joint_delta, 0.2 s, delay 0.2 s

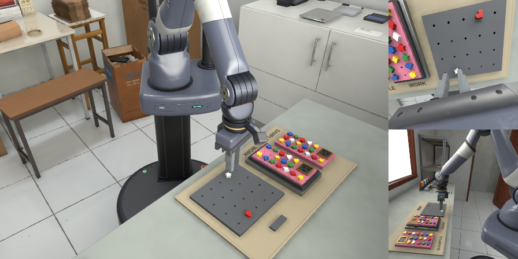R joints -21 44 93 1 43 -26, 474 158 881, 0 1 -100, 72 -69 0, 22. Torso joints 533. Base. Camera 1116 5 1470, -80 6 -59, 8 100 -1

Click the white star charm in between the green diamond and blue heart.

R513522500494482480500 B500500500
